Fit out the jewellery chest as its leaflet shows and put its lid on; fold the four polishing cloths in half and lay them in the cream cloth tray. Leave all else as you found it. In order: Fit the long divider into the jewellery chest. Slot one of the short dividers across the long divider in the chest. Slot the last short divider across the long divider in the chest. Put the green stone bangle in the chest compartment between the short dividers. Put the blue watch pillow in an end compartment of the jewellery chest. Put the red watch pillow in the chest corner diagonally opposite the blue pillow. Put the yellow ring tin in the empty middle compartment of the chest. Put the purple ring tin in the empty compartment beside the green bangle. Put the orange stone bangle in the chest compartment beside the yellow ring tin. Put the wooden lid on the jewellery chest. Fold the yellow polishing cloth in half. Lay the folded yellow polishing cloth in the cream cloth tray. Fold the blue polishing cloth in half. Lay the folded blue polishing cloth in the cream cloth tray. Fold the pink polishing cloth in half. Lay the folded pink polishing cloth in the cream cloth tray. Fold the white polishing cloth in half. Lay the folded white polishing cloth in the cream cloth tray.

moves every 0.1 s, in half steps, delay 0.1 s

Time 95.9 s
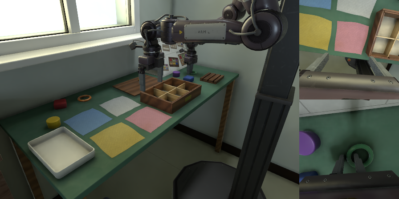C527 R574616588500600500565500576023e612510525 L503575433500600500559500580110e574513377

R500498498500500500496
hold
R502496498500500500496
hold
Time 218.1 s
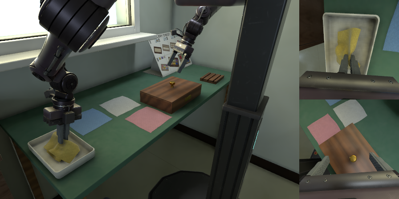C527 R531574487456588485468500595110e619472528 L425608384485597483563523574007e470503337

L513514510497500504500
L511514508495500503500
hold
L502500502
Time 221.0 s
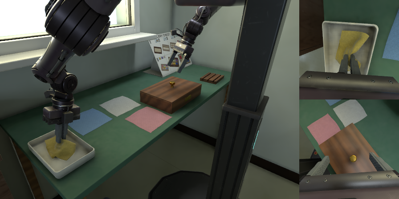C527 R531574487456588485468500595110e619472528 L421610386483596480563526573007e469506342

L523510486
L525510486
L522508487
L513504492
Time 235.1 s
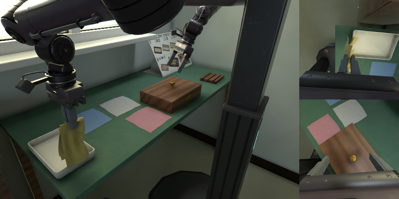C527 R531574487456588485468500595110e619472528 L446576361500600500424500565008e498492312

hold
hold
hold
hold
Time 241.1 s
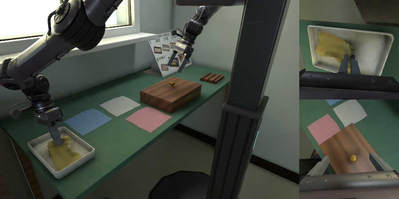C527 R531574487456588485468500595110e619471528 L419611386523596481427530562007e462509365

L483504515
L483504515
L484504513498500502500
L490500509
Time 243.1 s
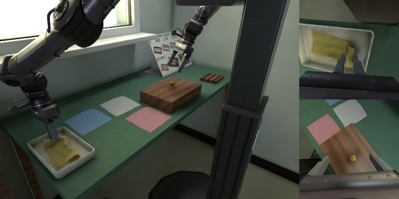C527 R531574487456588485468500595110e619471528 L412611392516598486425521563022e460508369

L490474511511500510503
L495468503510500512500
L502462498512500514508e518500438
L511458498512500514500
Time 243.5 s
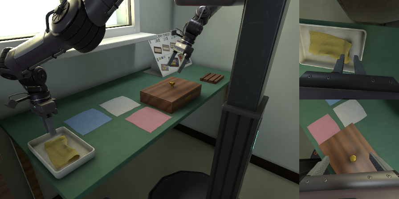C527 R531574487456588485468500595110e619471528 L410605394507600493424510564030e463509360

L517458497512500512500
L512472498507500507500
hold
hold
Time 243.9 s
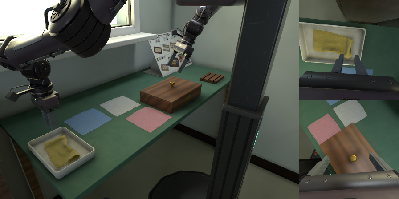C527 R531574486456588485468500595110e619471528 L413598393500600500424500565030e468508347

hold
L504498511500516500500
L509496520500532500503
L508496526500538500500
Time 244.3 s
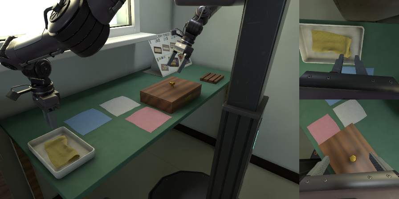C527 R531574487456588485468500595110e619471528 L413598395500600500429500571030e468508348

L508498526500538500500
L508496526502536500500
L508496526502536500500
L508498526500536500500
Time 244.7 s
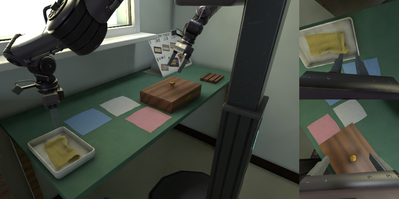C527 R531574487456588485468500595110e619471528 L414597401500600500452500588033e466508350

L508496528500536500500
L508496526500536500503
L508496526500536500500
L508498524500536500500
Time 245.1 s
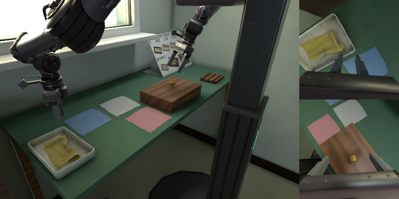C527 R531574487456588485468500595110e619471528 L415597407500600500478500598033e464507353

L510502524500538500500
L511504522500538500500
L513504520500536500500
L513506520500536500500
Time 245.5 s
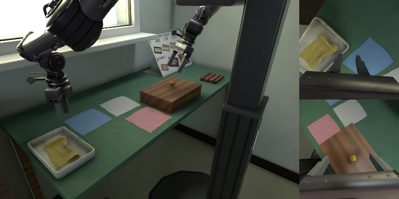C527 R531574487456588485468500595110e619471528 L417598412500600500507500600036e463507356

L513508520500536500500
L511506520500536500500
L511506520502536500503
L513508520502536500500
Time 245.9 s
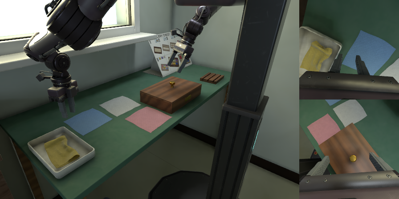C527 R531574487456588485468500595110e619471528 L420599417500600500534500594036e462507359

L513508520500536500504
L513506522500536500500
L511506520500534500500
L509504510500520502500
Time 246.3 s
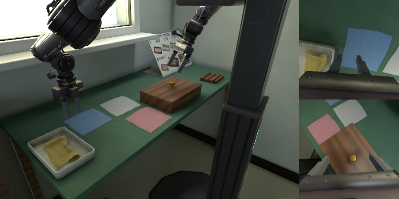C527 R531574487456588485468500595110e619471528 L422601422500600500559500581040e461507362

L504500503
L502498498500502500500
L500498498
hold
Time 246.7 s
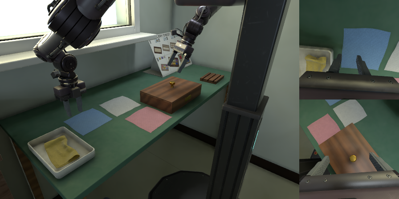C527 R531574487456588485468500595110e619471528 L423602423500600500564500577040e460507363

hold
hold
L503528496
L503554494
L505554495
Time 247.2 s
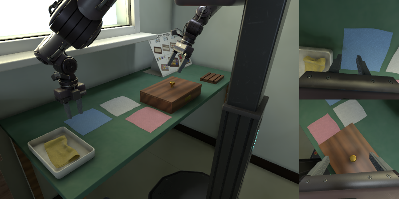C527 R531574487456588485468500595110e619471528 L423606423500600500564500577040e461507364

L500536498
L500526498
L500518500
L502512500
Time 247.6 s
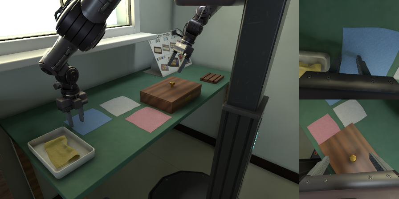C527 R531574487456588485468500595110e619471528 L423614422500600500564500577040e462510367

L502508498
L502506498
L502506498
L500504498
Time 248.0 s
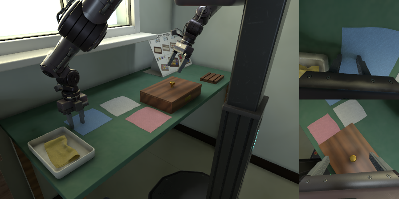C527 R531574487456588485468500595110e619471528 L423616422500600500564500577040e463510369

hold
hold
L502500498500498500497
hold
hold
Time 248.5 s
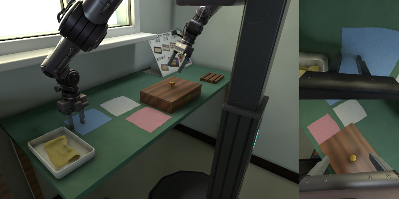C527 R531574487456588485468500595110e619471528 L423617422500600500563500578040e463510369

L500500498500502500509
hold
hold
L502500498500498500497
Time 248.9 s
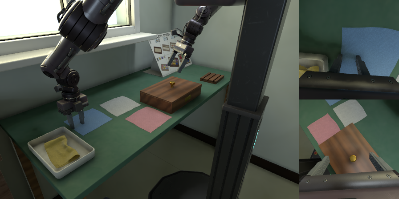C527 R531574487456588485468500595110e619471528 L423617422500600500564500577037e463510369

hold
hold
hold
hold
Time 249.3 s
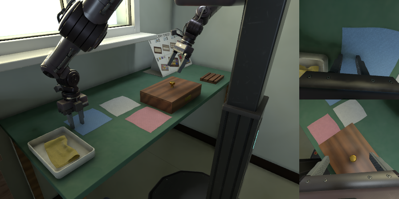C527 R531574487456588485468500595110e619471528 L423617422500600499563500578034e463510369

hold
L500500498502500500496
hold
hold
L502500498500500500496
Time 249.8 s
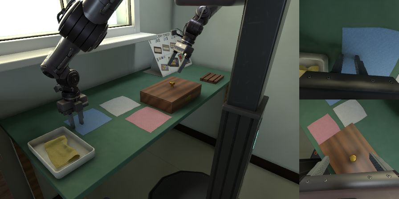C527 R531574487456588485468500595110e619471528 L423617422500600500563500578030e463510369

hold
hold
L502500500500502500496
hold
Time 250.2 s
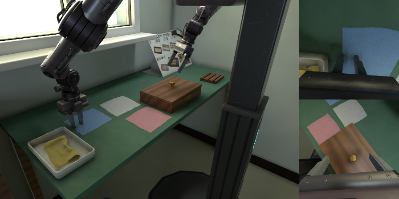C527 R531574487456588485468500595110e619471528 L423617422500600500563500578027e463510369

hold
L500500498500500500496
hold
L502500500500500500494
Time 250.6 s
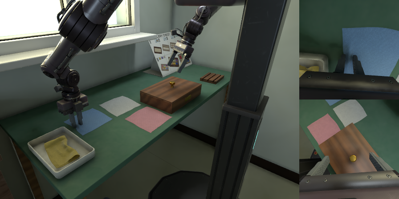C527 R531574487456588485468500595110e619471528 L423617422500600500564501577019e463510369

hold
hold
L502500500502500500493
L502500500502500500493
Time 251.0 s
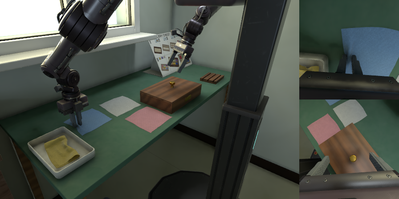C527 R531574487456588485468500595110e619471528 L423617422500600499564501577014e463510369

L500500498
hold
hold
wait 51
L506490503
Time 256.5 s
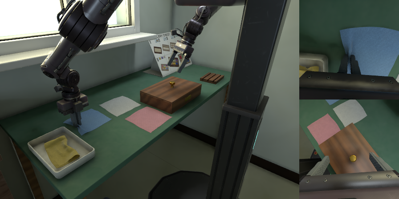C527 R531574487456588485468500595110e619471528 L423617422500600500564500577007e463510369

L511478510
L512474512
L514474514
L514476514e493494505
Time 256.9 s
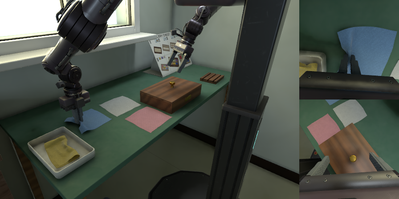C527 R531574487456588485468500595110e619471528 L425613425499600500564500577007e463510367

L515478517
L515478519
L517478517
L515478517
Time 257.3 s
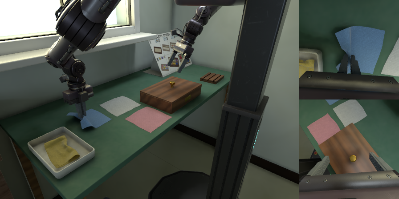C527 R531574487456588485468500595110e619471528 L428608429499600500564500577007e462509367

L515478517
L515478517
L515480517498500500500
L516492515493500503500
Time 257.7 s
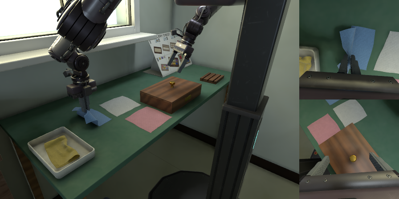C527 R531574487456588485468500595110e619471528 L432603433499600500564500577007e462510367

L514502514489500508500
L512508512488498510500
L510506512488500510500
L513508510486500512500
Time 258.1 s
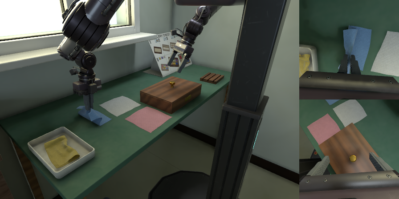C527 R531574487456588485468500595110e619471528 L434604436494599492563510577007e463511373

L513510510486500512500
L511512510488500510500
L509512508488500510500
L509514508488500512500
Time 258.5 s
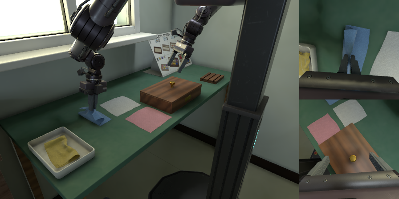C527 R531574487456588485468500595110e619471528 L436607439486597482562523575007e465512380

L509514508488500512500
L507514505488500510500
L505514505488500510500
L505516505489500508500
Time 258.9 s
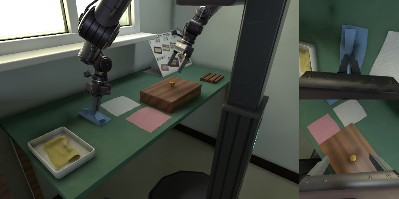C527 R531574487456588485468500595110e619471528 L438610440479594474559534573007e467513387

L506516503490500509500
L504510501495500505500
L502502498498500502500
hold
